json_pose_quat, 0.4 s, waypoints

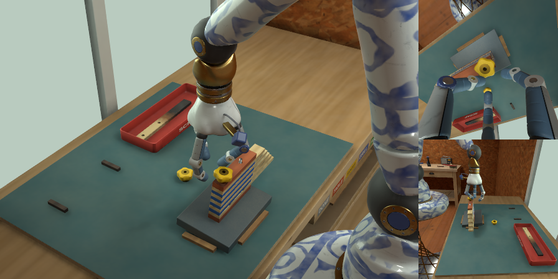R 418 -55 1005, 1 0 -100, 86 52 1, 39, tips 0 -14 138, 30 17 146, -29 17 147. Base. Camera -36 611 1638, 46 -67 -58, -82 -57 -1
{"arm": {"position": [0.418, -0.055, 1.005], "rotation": [0.007, 0.491, 0.871, 0.001], "gripper": 0.039, "thumb": [0.000, -0.014, 0.138], "index": [0.030, 0.017, 0.146], "middle": [-0.029, 0.017, 0.147]}, "base": [0.000, 0.000, 0.000]}

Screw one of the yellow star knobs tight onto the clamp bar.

{"arm": {"position": [0.407, -0.048, 0.999], "rotation": [0.002, 0.365, 0.931, -0.001], "gripper": 0.071, "thumb": [0.000, -0.064, 0.149], "middle": [-0.030, 0.017, 0.147]}, "base": [-0.001, 0.001, 0.003]}
